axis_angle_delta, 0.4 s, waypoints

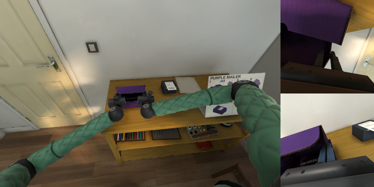R 732 -117 916, 98 -7 -20, -8 -99 -6, 3. L 736 84 915, 98 1 -20, -2 100 -5, 22. Camera 145 -11 1462, 73 -9 -68, -12 -99 0

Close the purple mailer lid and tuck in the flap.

right position: 0.0 0.0 -0.1; rotation: 0.08 0.91 -0.40 0.3; gripper: 0.5
left position: -0.8 0.1 0.2; rotation: 0.40 0.03 0.92 0.3; gripper: 2.9
